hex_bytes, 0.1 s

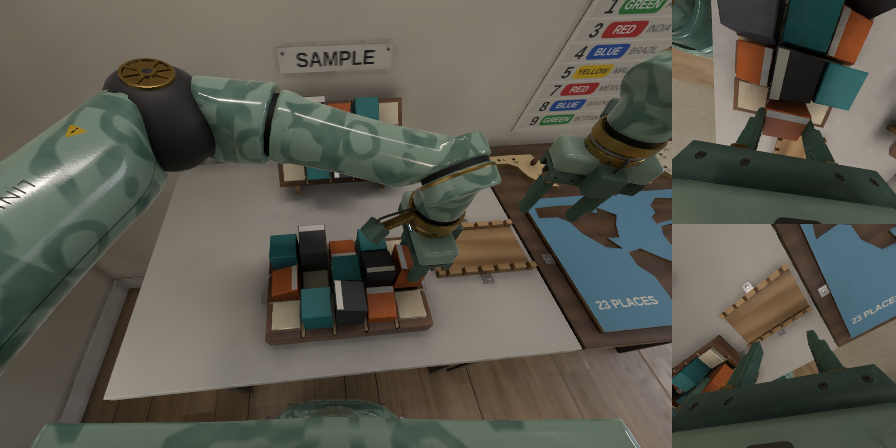R 354 350 275, 0 100 0, 96 0 -26, 62. L 127 415 213, 0 100 0, -9 0 100, 48. Base. Camera 530, 0 82 57, 100 0 0

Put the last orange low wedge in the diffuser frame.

8008008008008008006FA7F97FC84A800800800A7A800800800
